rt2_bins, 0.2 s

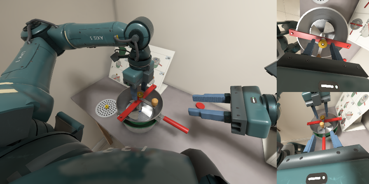R 332 -24 253, 6 88 -47, 100 -7 0, 48. L 349 165 199, 1 1 -100, 99 -15 1, 50. Base. Camera 101 38 477, 63 33 -70, 47 -88 0

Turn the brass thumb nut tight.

0 128 128 128 128 128 128 145 131 146 144 127 130 128 138 128 128 128
